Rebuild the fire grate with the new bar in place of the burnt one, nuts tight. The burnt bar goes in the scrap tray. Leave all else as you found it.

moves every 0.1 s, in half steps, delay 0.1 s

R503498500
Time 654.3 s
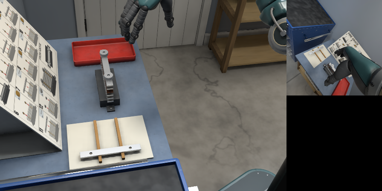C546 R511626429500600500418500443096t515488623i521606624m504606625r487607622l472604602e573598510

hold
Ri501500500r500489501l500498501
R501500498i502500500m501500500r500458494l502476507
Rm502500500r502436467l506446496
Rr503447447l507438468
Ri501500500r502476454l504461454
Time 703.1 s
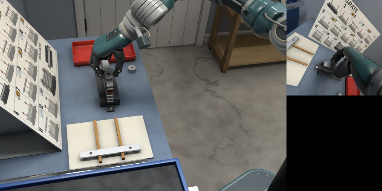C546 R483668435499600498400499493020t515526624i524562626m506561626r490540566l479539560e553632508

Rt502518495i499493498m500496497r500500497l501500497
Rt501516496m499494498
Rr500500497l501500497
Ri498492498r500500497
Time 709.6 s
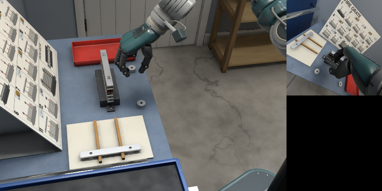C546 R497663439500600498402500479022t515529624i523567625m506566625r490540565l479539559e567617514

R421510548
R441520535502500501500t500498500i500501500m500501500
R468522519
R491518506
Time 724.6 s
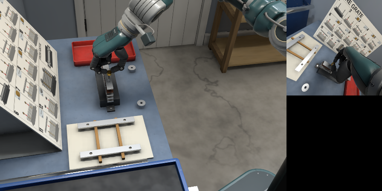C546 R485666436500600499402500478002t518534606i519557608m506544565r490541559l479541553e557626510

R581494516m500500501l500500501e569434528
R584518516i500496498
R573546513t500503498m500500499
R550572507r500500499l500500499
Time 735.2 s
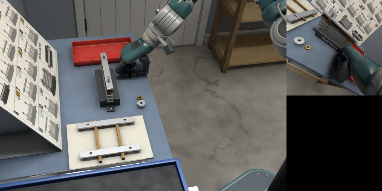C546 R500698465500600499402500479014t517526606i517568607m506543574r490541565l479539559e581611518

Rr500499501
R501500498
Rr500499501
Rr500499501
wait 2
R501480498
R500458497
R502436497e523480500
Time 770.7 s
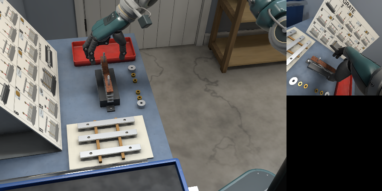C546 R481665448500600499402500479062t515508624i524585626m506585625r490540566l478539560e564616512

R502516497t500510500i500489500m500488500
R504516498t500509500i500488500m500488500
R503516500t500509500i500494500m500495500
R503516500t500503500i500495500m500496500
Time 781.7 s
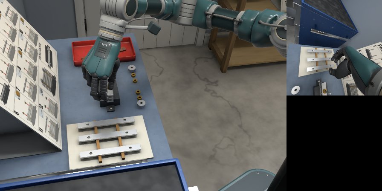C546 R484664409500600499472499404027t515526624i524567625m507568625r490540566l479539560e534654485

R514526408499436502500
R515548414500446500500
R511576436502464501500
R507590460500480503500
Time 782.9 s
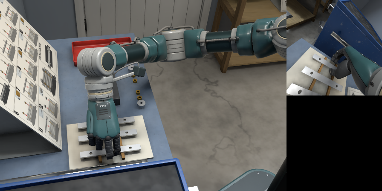C546 R487687387499600498521499402027t515526624i524567625m507568625r490540566l479539560e530667468

R503522500
R503516500
R503508500
hold
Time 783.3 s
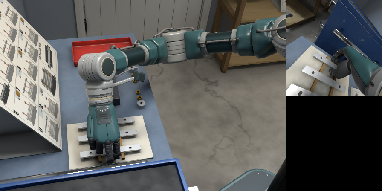C546 R487691387499600499521499402027t515526624i524567625m507568625r490540566l479539560e531668468

hold
Rt500504500i500497500m500495500
hold
Rt500504500i500497500
Rt500504500i500497500m500495500
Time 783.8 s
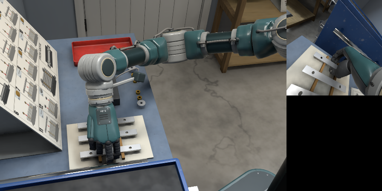C546 R487691387499600498521499402019t515529624i524565625m507563625r490540566l479539560e531668468

Ri500497500m500495500
Rt500503500i500497500m500495500
Rt500499500i500496501m500501500
hold
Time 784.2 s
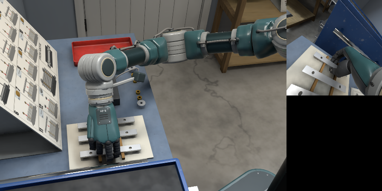C546 R487691387499600498521499402016t515530625i524562625m507561626r490540566l479539560e531668468

Rt500501500i500499500m500498499
Rt500509498i499498498m499494498l500500499
Rt501515496i499495497m499491497r500500497l501500497
Rt501519494i499493497m499491496
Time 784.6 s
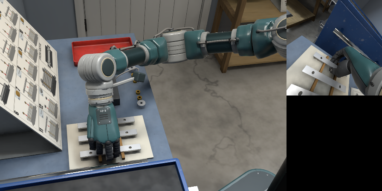C546 R487691387499600498521499402014t515531624i523561625m506560625r490540565l479539559e531668468

hold
R503482500r500500497l501500497
R503454500
R500422503r500500497
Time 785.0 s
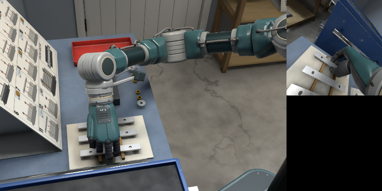C546 R487687387499600498521499402013t515532624i524560625m506560625r491540561l480539555e530667468

R500398510500504500500r500500497l500500498
R498394529500516500500
R497406553500530500500
R496432575500544500500r499501498l500501498e520462573
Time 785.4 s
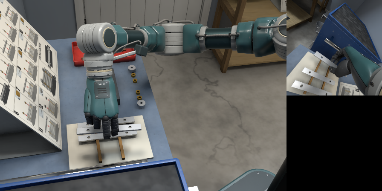C546 R486667393499600499510499400013t515532624i524560625m506560625r491540559l479539553e528659471

R493460585500558500500
R492482587501568498500
R493492582501570498500
R495496576500570500500r500502499l500501499
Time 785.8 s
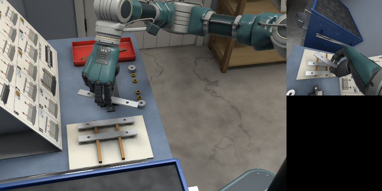C546 R484662411499600499464499407013t515532624i524560625m506560625r490541557l479540552e537651490

R496498575500570500500
R495496576500570500500
R494496578500570500500
R493496582500570500500
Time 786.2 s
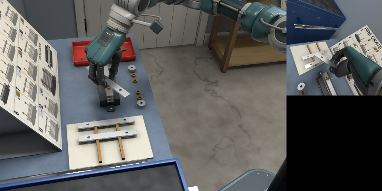C546 R483662427499600499424499436013t515532624i524560625m506560625r490542556l478541551e551634506

R492496590500570500500e561396531
R492502587500562500500
R493510575500546500500
R497518553501528498500
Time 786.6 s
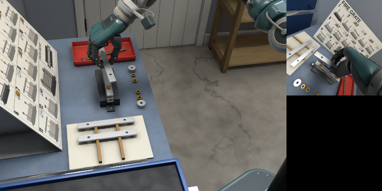C546 R481664445500600499404499474013t515532624i524560625m506560625r490542556l478541551e562616512

R502520524
R502514504
R501506498502500501500
hold
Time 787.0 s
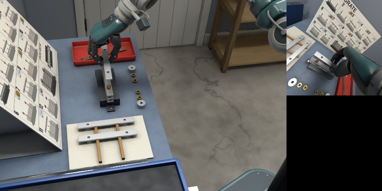C546 R480667448500600499402500479013t515532624i524560625m506560625r490542556l478541551e564615512

R504498498
hold
R504500498502498501500
R501502498502494501500
R501506498504494501500
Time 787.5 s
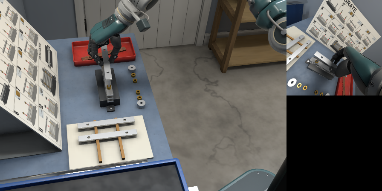C546 R480667448500600500402500478013t515532624i524560625m506560625r490542556l478541551e564615512

R501508498502496501500
R504510498
R503508500
R503508500
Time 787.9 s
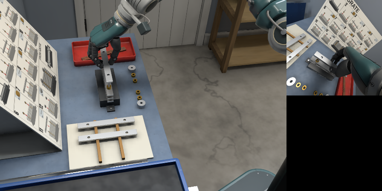C546 R480669448499600501403499475013t515532624i524560625m506560625r490542556l478541551e564615512

R501510498
R501508498
hold
R504500501
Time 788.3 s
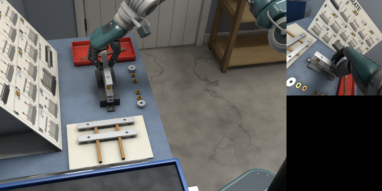C546 R480671448499600501403499475013t515532624i524560625m506559625r490542556l478541551e563615512

R504502501
R506502499
R504498498
R502498497
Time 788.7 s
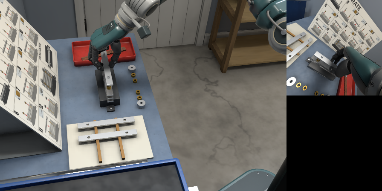C546 R480672448499600501403499475013t515532624i524560625m506560625r490542556l478541551e564615512

R501498496
hold
R502498501t500517495i498493498r500501500l500501500
R503502500
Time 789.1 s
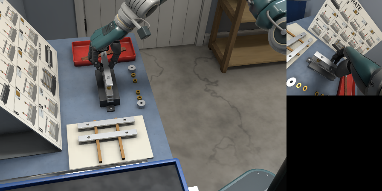C546 R480672447499600501403499475013t515532624i524560625m506560625r490542556l478541551e563615512

R503506500
R503510500
R503510500
R503510500
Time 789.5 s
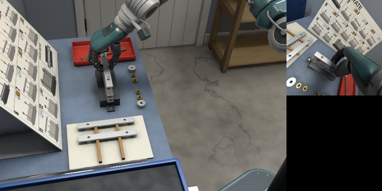C546 R480674448499600501403499475013t515532624i523561625m506560625r490543556l478542551e563615512

R503510500
R503510500
R503510500
R503510500
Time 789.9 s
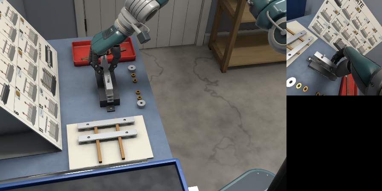C546 R480676448499600501403499475013t515532624i523561625m506560625r490543556l478542551e563616512

R503510500
R503508500
R503504500
Rt500508498i500496499m500496499
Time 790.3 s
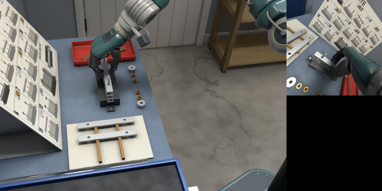C546 R480678448499600501403500475013t515532624i523561625m506560625r490543556l478542551e562616512

Rt501500500i500500501m500499500
R501500498t500499500i500501500m500501500
Rt500499500i500502500m500502500
Rt500498499i500502499m500502499
R503498500t500498500i500503500m500503500
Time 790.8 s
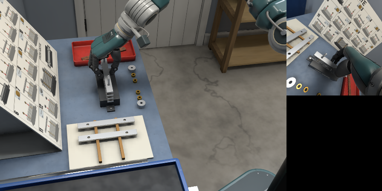C546 R480679448499600501403499475017t515530625i523562625m506562626r490543556l478542551e562616512

Rt500495500i500505500m500506500r500498503l500499503
Rt500496500r500497504
Rt500498500r500498507l501498506
Rl500499503
